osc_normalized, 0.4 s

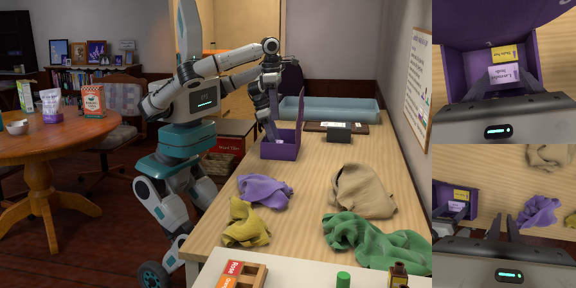R 557 -98 231, 8 3 -100, 33 -94 0, 16. L 450 115 50, 33 11 -94, 33 -94 0, 83. Base. Camera 1245 -1409 609, -56 76 -31, 81 59 -3

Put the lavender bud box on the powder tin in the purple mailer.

[0.000, 0.000, 0.000, 0.000, 0.000, 0.000, 0.75, 0.003, 0.005, -0.013, -0.003, -0.003, 0.000, -0.46, 0.000, 0.000, 0.000]
